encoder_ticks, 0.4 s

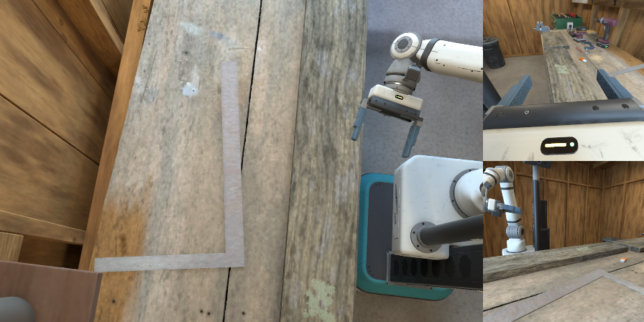R joints -54 8 120 67 101 42, 83 379 260, -96 21 -17, 20 98 9, 110. Torso joints 397. Camera -227 649 1175, 25 4 -97, 11 -99 -1
1429,2140,3415,2815,3201,2527,110,397

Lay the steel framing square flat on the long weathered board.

1398,2151,3380,2787,3164,2547,110,397
